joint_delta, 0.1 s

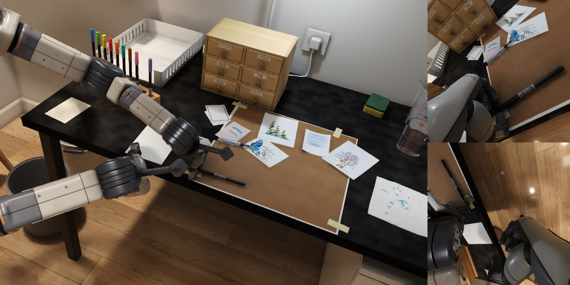R joints 62 -1 -57 57 -89 79 -80, 426 188 125, -50 86 -12, 19 -2 -98, 11, tips 18 28 107, 18 65 108, 7 43 74, -10 40 66, -21 39 59. L joints 53 31 -53 63 21 -104 112, 513 335 -5, 0 1 -100, 6 -100 -1, 11, tips 17 -29 106, 18 -65 108, 6 -43 74, -10 -40 66, -21 -39 59. Torso joints 483. Camera 757 -354 712, -22 73 -64, 92 37 11

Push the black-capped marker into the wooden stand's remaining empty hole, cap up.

R501499500497500500499501t500500500i500500500m500500500r500500500l500500500 L499497499493500505499495t500495500i500505500m500500500r500500500l499500500
